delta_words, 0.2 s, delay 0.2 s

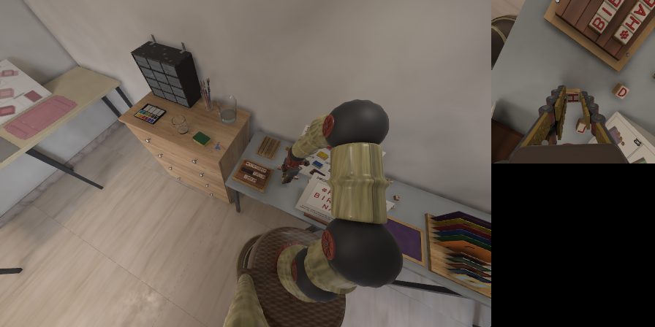R 239 900 420, 0 100 0, -18 0 98, 25. Base. Camera 960, 0 86 50, 100 0 0

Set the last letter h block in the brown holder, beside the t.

R left 87 up 24 away 26 cw 16 close 5 B500500500
